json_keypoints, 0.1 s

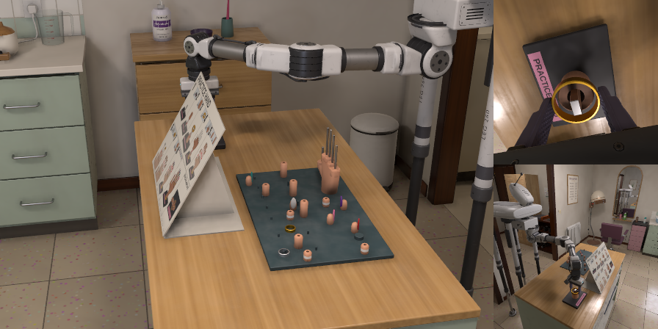R 811 -316 80, 0 1 -100, -99 17 0, 58. Base. Camera 1308 1527 825, -30 -85 -43, -94 33 0
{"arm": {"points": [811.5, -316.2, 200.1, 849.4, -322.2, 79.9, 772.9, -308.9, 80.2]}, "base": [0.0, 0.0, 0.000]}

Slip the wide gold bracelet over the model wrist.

{"arm": {"points": [811.2, -316.2, 191.6, 844.4, -321.3, 71.5, 777.5, -309.7, 71.7]}}
